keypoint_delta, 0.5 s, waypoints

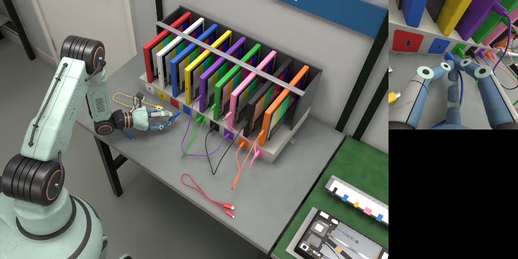R -98 1148 962, 95 17 25, 27 -7 -96, 0, tips 0 -5 148, 7 4 148, -7 4 148. Base. Camera 1205, -1 79 62, 100 1 0

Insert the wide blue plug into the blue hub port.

R517513512500502499500501499t500508496i490494494m510495494 B500500500
